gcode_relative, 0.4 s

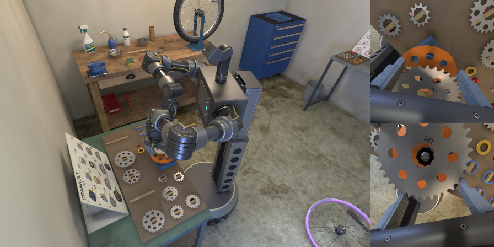R 355 106 1014, 7 12 -99, 86 -51 0, 90. L 418 216 1014, -6 -13 -99, 87 -49 1, 91. Base. Camera 443 958 1905, -16 -72 -68, -98 18 4

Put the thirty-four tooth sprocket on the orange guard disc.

T1 G91 G1 X0.7 Y-0.8 Z-7.7 A0.0 B0.0 C0.0 S86.7
T2 G91 G1 X1.1 Y-1.0 Z-7.5 A0.0 B0.0 C0.0 S86.5
